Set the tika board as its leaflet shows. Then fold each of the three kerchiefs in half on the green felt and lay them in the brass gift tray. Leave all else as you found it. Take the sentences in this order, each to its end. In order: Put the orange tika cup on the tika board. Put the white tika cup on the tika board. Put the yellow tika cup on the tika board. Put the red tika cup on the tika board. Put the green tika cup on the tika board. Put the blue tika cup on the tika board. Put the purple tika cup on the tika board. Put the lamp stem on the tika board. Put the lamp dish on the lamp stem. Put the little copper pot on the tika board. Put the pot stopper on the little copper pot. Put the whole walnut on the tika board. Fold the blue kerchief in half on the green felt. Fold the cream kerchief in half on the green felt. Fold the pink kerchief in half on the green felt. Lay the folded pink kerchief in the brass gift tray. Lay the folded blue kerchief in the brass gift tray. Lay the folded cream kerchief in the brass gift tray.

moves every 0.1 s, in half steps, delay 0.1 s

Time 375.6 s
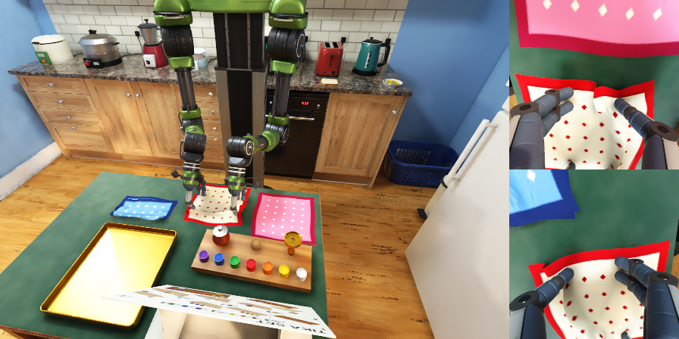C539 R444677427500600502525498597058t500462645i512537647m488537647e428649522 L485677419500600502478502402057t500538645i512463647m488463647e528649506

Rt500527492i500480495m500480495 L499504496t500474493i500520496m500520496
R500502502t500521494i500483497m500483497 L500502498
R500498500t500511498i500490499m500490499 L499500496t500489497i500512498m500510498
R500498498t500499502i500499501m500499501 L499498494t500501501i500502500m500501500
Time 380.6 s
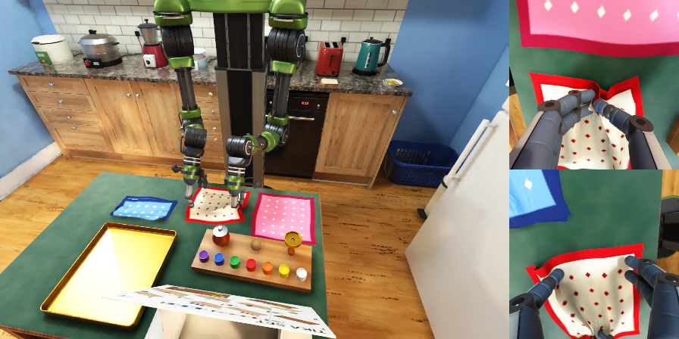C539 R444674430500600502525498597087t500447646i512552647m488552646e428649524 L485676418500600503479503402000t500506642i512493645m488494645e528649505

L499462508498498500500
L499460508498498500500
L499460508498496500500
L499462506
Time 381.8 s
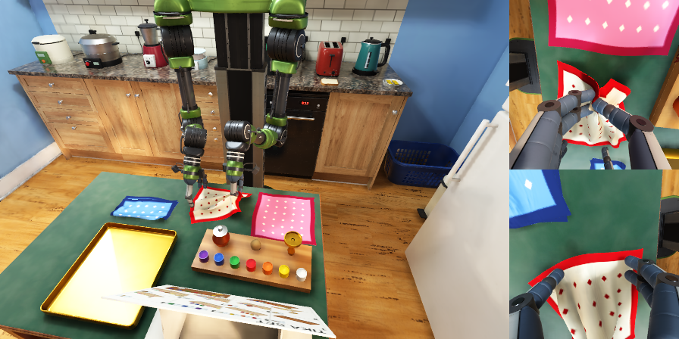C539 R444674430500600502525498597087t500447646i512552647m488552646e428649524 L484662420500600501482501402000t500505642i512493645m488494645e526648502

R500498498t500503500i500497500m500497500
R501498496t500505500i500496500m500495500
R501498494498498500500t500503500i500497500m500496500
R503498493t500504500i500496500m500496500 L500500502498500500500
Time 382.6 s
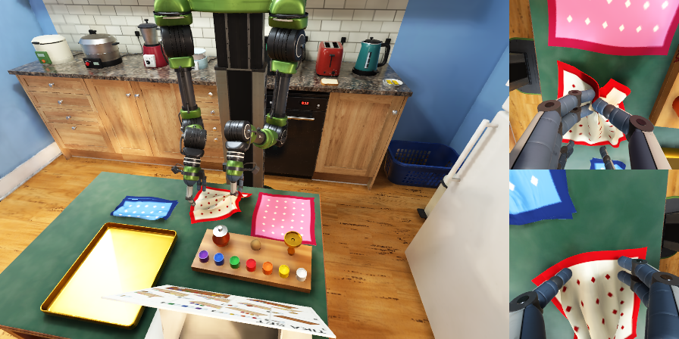C539 R444673428500600502523498597066t500459645i512542647m488541646e428649522 L484662420500600500482500402000t500505642i512493645m488494645e526649503

R501500494500496500500t500503500i500497500m500497500
R501500494t500505500i500496500m500496500
R501498494t500513498i500490499m500489499
R503498493500498500500t500505500i500495500m500495500
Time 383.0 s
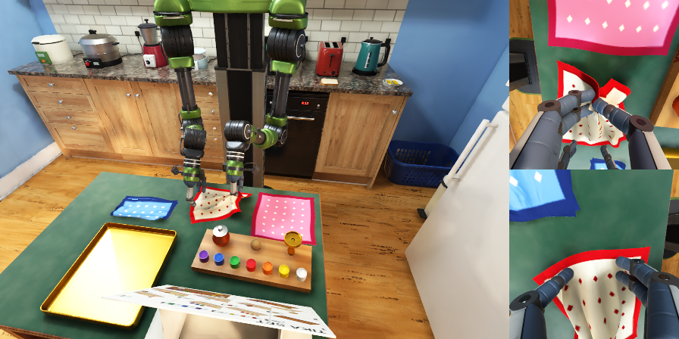C539 R445674427500600502522498598060t500462646i512539647m488538646e428649521 L484662420500600500482500402000t500505642i512493645m488494645e526649503

R503498493t500501500i500499500m500499500
R503498493500498500500t500504500i500496500m500497500
R501498494500496500500t500501500i500497500m500497500
R501498494t500504500i500496500
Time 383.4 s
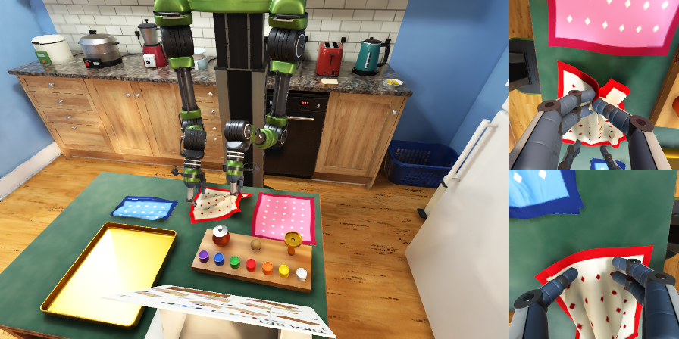C539 R445673426500600502521498598046t500469645i512533646m488532646e429649520 L484663420500600500482500402000t500505642i512493645m488494645e526649503

R501500494t500512497i500490498m500490498
R503500495500498500500t500504500i500495500m500496500
R503500495t500502501i500496501m500496501
R503498495500498500500i500501501m500502501
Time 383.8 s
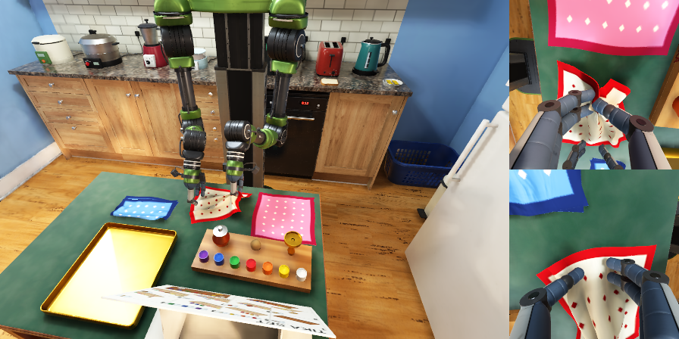C539 R445674425500600502519498598032t500476644i512526646m488526645e429648519 L484663420500600500482500402000t500505642i512493645m488494645e526649503

R501500496t500505499i500496499m500497499
R502504498t500501500i500498500m500499500
R500508500t500505498i500495499m500495499
R500512500t500497501i500500501m500499501
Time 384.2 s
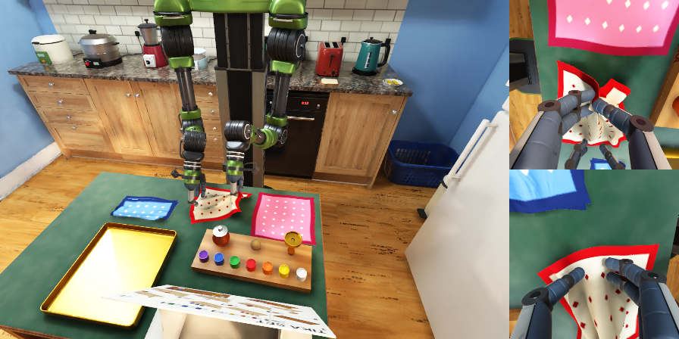C539 R445674424500600503519497598029t500478645i512524646m488525646e429648518 L484662420500600500482500402000t500505642i512493645m488494645e526649503

R500514502
R500514502
R500512502i500501500
R500508502
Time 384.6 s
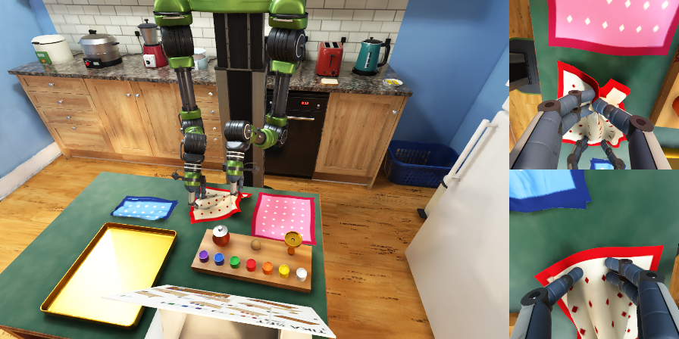C539 R446676424500600503519497598031t500476645i512524647m488524647e429648519 L484662420500600500482500402000t500505642i512493645m488494645e526649503

hold
R500502502
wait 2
Rt500503500i500497500m500497500
Rt500507498i500495499m500495499
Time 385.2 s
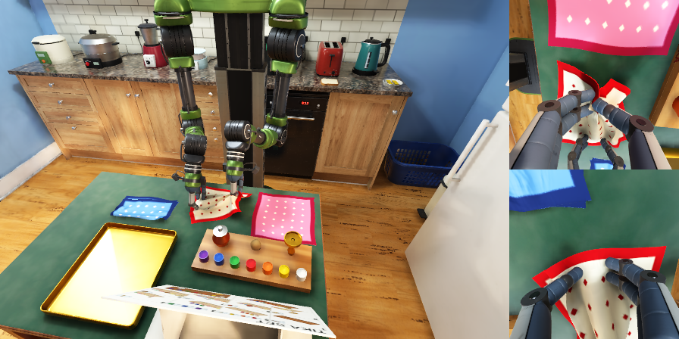C539 R446677424500600502519498598032t500475646i512524647m488524647e429649519 L484662420500600500482500402000t500505642i512493645m488493645e526649503

R500502502t500516494i500487496m500488496
Rt500524489i500481493m500481493
Rt500520491i500483494m500483494
Rt500510496i500491497m500490497
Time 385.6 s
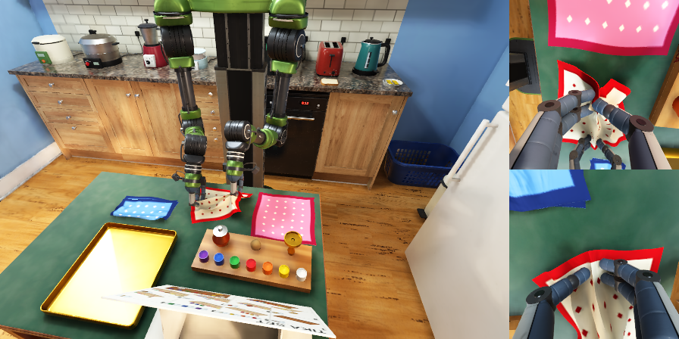C539 R446677424500600503519497598013t500486642i512516644m488516644e429649519 L484663420500600500482500402000t500505642i512493645m488494645e526649503

Rt500504500i500495499m500494499
Rt500504500i500495499m500495499
Rt500510497i500490497m500490497
Rt500510496
Rt500512494i500487495m500487495
Rt500513493i500486494m500486494
Rt500514493
Ri500486494m500486494
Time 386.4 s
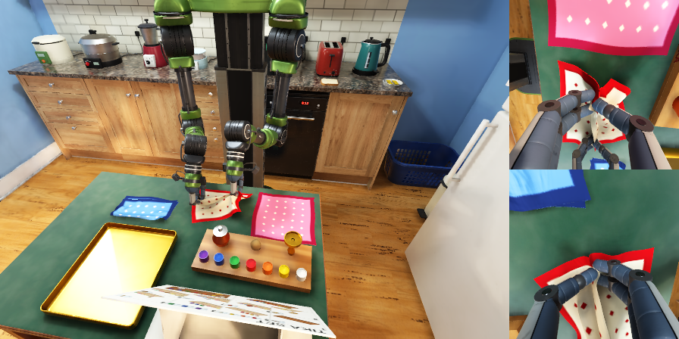C539 R446677424500600502519497598000t500496640i512507644m488507644e429649519 L484662420500600500482500402000t500505642i512493645m488493645e526649503

hold
Rt500515492
Ri500485493m500485493
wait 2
R500494502 L500502500
R500490502 L500506500
R500482502 L500512500
R500476502 L502516500
R501470504 L502520500
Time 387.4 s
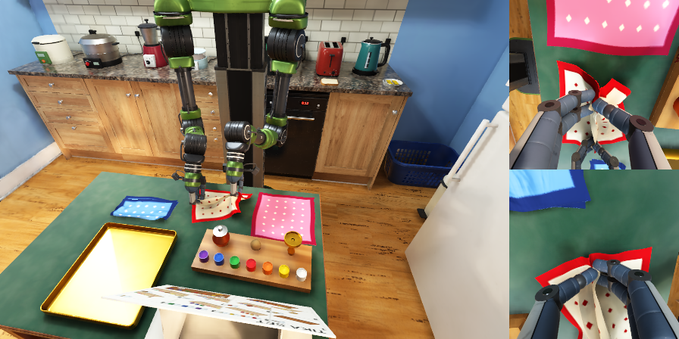C539 R446676424500600502519497598000t500496640i512507644m488507644e429649519 L484663420500600500482500402000t500505642i512493645m488494645e526649503

R501466504 L502524500
R501464504498500500500 L500528500
R501462504 L500528500
R501462504 L500530500
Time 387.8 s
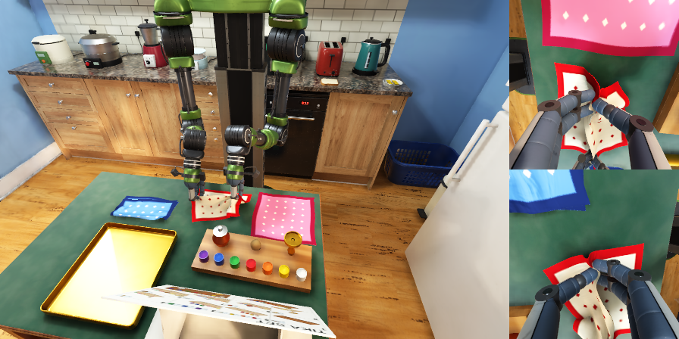C539 R446672424500600502519498598000t500496640i512507644m488507644e429648518 L484667420500600500482500402000t500505642i512493645m488494645e527649504

R501462504498500500500 L502528500
R501464504 L502526500
R501468504 L502522500
R501474504 L500518500
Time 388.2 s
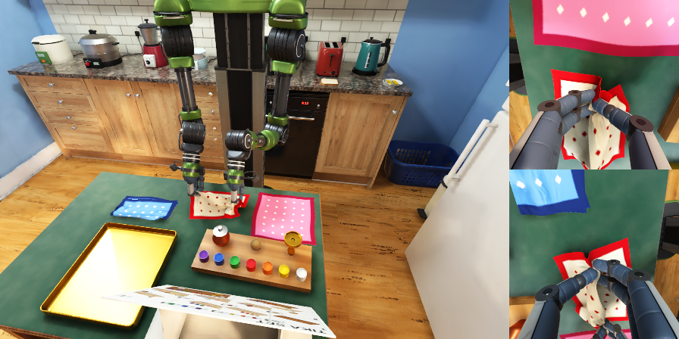C539 R446666424500600501519499598000t500496640i512507644m488507644e430648516 L484672420500600500482500402000t500505642i512493645m488494645e528649506

R500482502 L500512500
Lt500487494i500512495m500512495
R500494502498498500500 Lt500500501i500501499m500501499
Lt500509503i500494501m500493501
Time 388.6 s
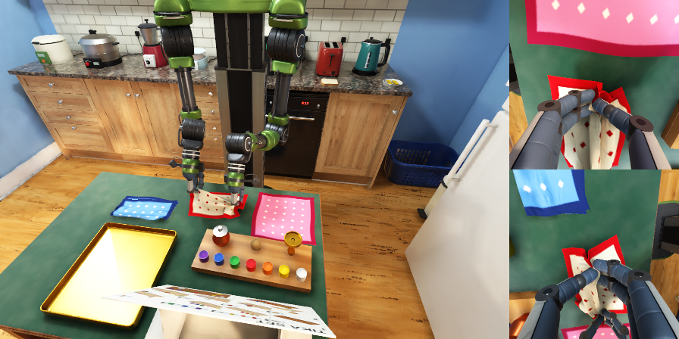C539 R446663425500600501519499598000t500496640i512507644m488507644e430648515 L484674419500600500482500402000t500505642i512493645m488493645e528649506

L500500502t500510503i500493501m500492501
Lt500510503i500493502m500492501
Lt500507501i500494501m500494501
hold
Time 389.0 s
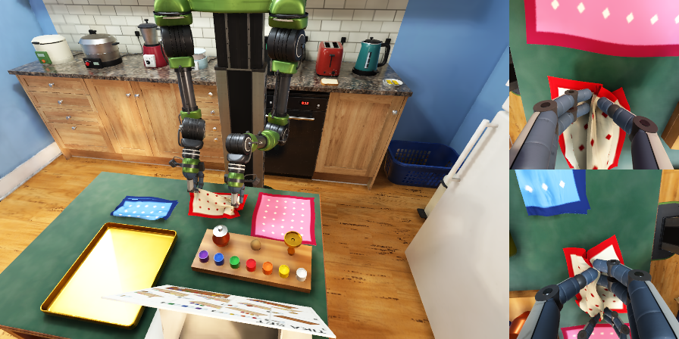C539 R446662425500600500518500598000t500496640i512507644m488507644e430648515 L484675419500600500482500402011t500514645i512487646m488486646e528649507

L500496502t500504500i500496500m500496500
L500494502502500500500t500503500i500496500m500496500
Lt500504500i500496500m500496500
L498492500502500500500t500504500i500495500m500496500
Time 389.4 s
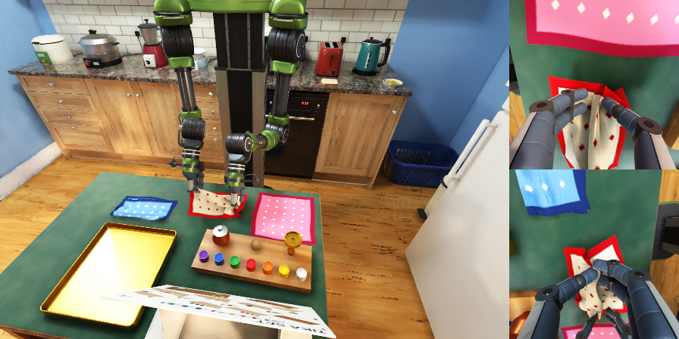C539 R446662425500600500518500598000t500496640i512507644m488507644e430648515 L484674419500600500482500402021t500520645i512482647m488482647e528649506

L498492500502500500500t500504500i500496500m500496500
L498490502502500500500t500504500i500495500m500496500
L498492502
L498494502i500498500m500498500
